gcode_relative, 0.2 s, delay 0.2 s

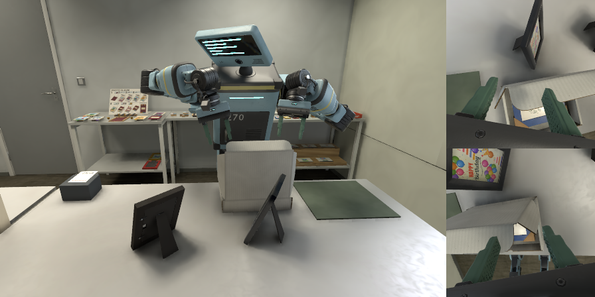R 563 -149 299, 3 23 -97, 6 -97 -23, 60. L 554 103 307, 44 -21 -87, -36 -93 5, 63. Base. Camera 1368 -174 536, -95 4 -32, 5 100 0

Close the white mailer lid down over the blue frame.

T1 G91 G1 X5.3 Y0.4 Z0.9 A3.1 B0.8 C-8.0 S70.6
T2 G91 G1 X6.8 Y10.7 Z-1.3 A-5.4 B10.1 C10.4 S70.2
